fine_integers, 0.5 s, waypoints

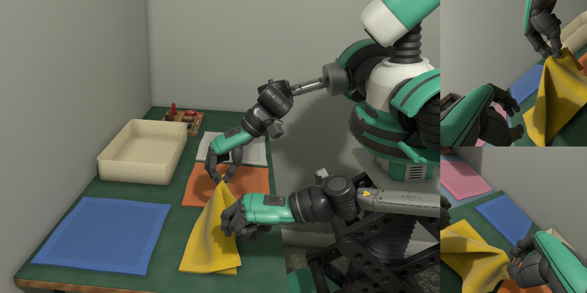R 486 141 132, 2 -1 -100, 99 11 2, 0, tips 16 43 122, 22 59 126, 5 58 125, -10 43 56, -22 42 51. L 452 302 102, 42 -8 -91, -89 19 -42, 21, tips 15 -29 124, 24 -65 125, 6 -65 125, -10 -40 66, -21 -39 60. Base. Camera 497 837 557, 0 -90 -44, -100 -2 4
48604,14089,13245,20832,23203,31,1,1597,4339,12211,2220,5927,12560,473,5753,12451,-1012,4280,5606,-2201,4192,5110,45204,30186,10239,-17792,21896,-4802,2137,1516,-2893,12398,2369,-6541,12523,616,-6519,12542,-959,-3988,6574,-2138,-3864,5969,0,0,0

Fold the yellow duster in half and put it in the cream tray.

48618,14094,13246,20832,23198,34,0,1939,6788,10955,2020,4153,11836,507,4484,11750,-1028,4300,5572,-2144,4131,5142,44051,28442,6767,-16529,20236,-7143,3938,1492,-1922,12402,2366,-7406,12521,616,-7397,12543,-963,-4028,6594,-2101,-3896,5939,-10,1,1
